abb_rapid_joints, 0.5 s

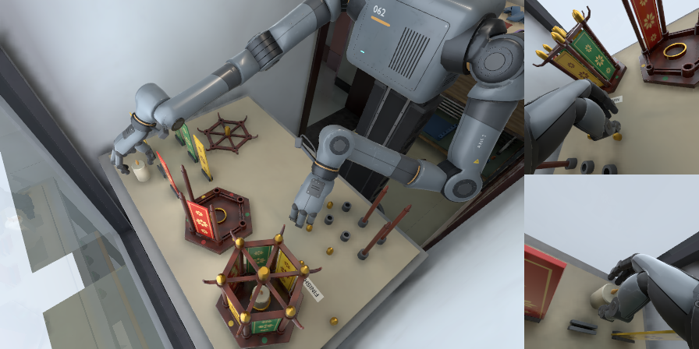R joints 53 21 -24 38 22 -52 28, 786 -290 77, -1 2 -100, 98 -20 -1, 54, tips 17 13 123, 27 83 125, 6 83 125, -13 40 66. L joints 11 24 -42 116 -9 -95 71, 501 131 86, -1 -1 -100, -90 -43 1, 13, tips 17 -32 123, 25 -62 125, 6 -62 125, -13 -40 66. Torso joints 700. Base. Camera 827 353 748, -39 -47 -79, -80 60 4
T_ROB_R: MoveAbsJ [52.9,21.0,-23.5,38.4,22.0,-51.7,28.5], vmax, fine, tool0;
T_ROB_R: g_MoveTo 53.6;
T_ROB_R: Set_thumb [16.8,12.8,123.5];
T_ROB_R: Set_index [26.8,82.5,124.6];
T_ROB_R: Set_middle [5.6,83.3,124.5];
T_ROB_R: Set_ring [-13.1,40.1,66.3];
T_ROB_L: MoveAbsJ [11.3,24.4,-41.8,115.8,-9.0,-95.5,71.3], vmax, fine, tool0;
T_ROB_L: g_MoveTo 13.3;
T_ROB_L: Set_thumb [16.6,-32.1,123.2];
T_ROB_L: Set_index [24.9,-62.1,124.8];
T_ROB_L: Set_middle [5.6,-61.8,124.7];
T_ROB_L: Set_ring [-13.1,-40.2,66.4];
Set_torso [700.4];
Set_base [0.0,0.0,0.0];

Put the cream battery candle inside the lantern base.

T_ROB_R: MoveAbsJ [53.7,19.8,-24.6,34.0,21.9,-48.0,28.6], vmax, fine, tool0;
T_ROB_R: g_MoveTo 48.4;
T_ROB_R: Set_thumb [16.9,13.3,123.5];
T_ROB_R: Set_index [26.6,80.0,125.6];
T_ROB_R: Set_middle [5.6,80.4,124.5];
T_ROB_R: Set_ring [-13.1,40.1,67.2];
T_ROB_L: g_MoveTo 13.5;
T_ROB_L: Set_thumb [16.7,-32.6,123.2];
T_ROB_L: Set_index [24.5,-62.1,124.8];
T_ROB_L: Set_ring [-13.3,-40.2,65.8];
